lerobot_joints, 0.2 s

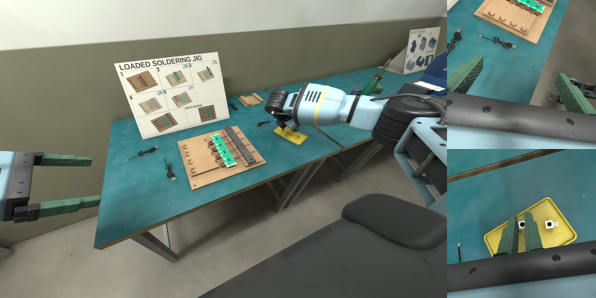R joints 119 52 -100 79 -127 98 120, 582 -529 32, -1 -68 -73, -100 1 0, 11. L joints 75 46 -21 122 -87 83 -18, 479 165 179, 21 -74 -64, -96 -27 0, 110. Torso joints 325. Base. Head -23 46. Camera 215 -31 447, 64 -27 -72, -38 -92 0
{"right_j1.pos": 118.5, "right_j2.pos": 52.3, "right_j3.pos": -100.3, "right_j4.pos": 79.2, "right_j5.pos": -127.5, "right_j6.pos": 97.8, "right_j7.pos": 119.6, "right_grip.pos": 10, "left_j1.pos": 75.1, "left_j2.pos": 46.1, "left_j3.pos": -20.9, "left_j4.pos": 121.6, "left_j5.pos": -87.3, "left_j6.pos": 82.9, "left_j7.pos": -18.4, "left_grip.pos": 100, "t1.pos": 325.2, "forward.pos": 0.0, "left.pos": 0.0, "turn_left.pos": 0.0, "pan.pos": -22.6, "tilt.pos": 46.0}

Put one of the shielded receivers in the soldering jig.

{"right_j1.pos": 120.6, "right_j2.pos": 54.1, "right_j3.pos": -99.8, "right_j4.pos": 84.1, "right_j5.pos": -128.1, "right_j6.pos": 99.0, "right_j7.pos": 117.3, "right_grip.pos": 0, "left_j1.pos": 75.1, "left_j2.pos": 46.1, "left_j3.pos": -20.9, "left_j4.pos": 121.6, "left_j5.pos": -87.3, "left_j6.pos": 82.9, "left_j7.pos": -18.4, "left_grip.pos": 100, "t1.pos": 325.3, "forward.pos": 0.0, "left.pos": -0.2, "turn_left.pos": 0.0, "pan.pos": -22.6, "tilt.pos": 46.0}
